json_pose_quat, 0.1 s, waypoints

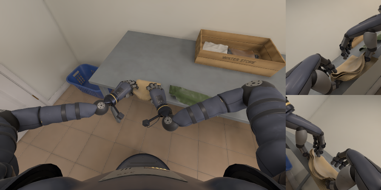R 500 -38 31, 70 22 -68, 65 21 73, 43, tips 15 18 124, 21 76 126, 4 76 126, -13 76 122, -28 77 110. L 523 47 29, 53 -46 -71, -54 46 -71, 18, tips 15 -31 124, 21 -63 125, 4 -64 125, -13 -62 122, -28 -64 109. Base. Head 0 55. Camera 122 0 553, 57 0 -82, 0 -100 0
{"right": {"position": [0.500, -0.038, 0.031], "rotation": [0.235, 0.539, 0.743, 0.321], "gripper": 0.043, "thumb": [0.015, 0.018, 0.124], "index": [0.021, 0.076, 0.126], "middle": [0.004, 0.076, 0.126], "ring": [-0.013, 0.076, 0.122], "little": [-0.028, 0.077, 0.110]}, "left": {"position": [0.523, 0.047, 0.029], "rotation": [0.158, -0.385, 0.840, -0.349], "gripper": 0.018, "thumb": [0.015, -0.031, 0.124], "index": [0.021, -0.063, 0.125], "middle": [0.004, -0.064, 0.125], "ring": [-0.013, -0.062, 0.122], "little": [-0.028, -0.064, 0.109]}, "base": [0.000, 0.000, 0.000], "head": [0.001, 0.960]}

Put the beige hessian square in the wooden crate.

{"right": {"position": [0.499, -0.038, 0.031], "rotation": [0.231, 0.541, 0.744, 0.318], "gripper": 0.042, "little": [-0.027, 0.078, 0.110]}, "left": {"position": [0.520, 0.049, 0.026], "rotation": [0.161, -0.383, 0.839, -0.351], "gripper": 0.009, "thumb": [0.015, -0.034, 0.124], "index": [0.021, -0.057, 0.125], "middle": [0.004, -0.058, 0.125], "ring": [-0.013, -0.057, 0.122], "little": [-0.028, -0.059, 0.109]}, "base": [0.000, 0.000, 0.001], "head": [0.001, 0.962]}
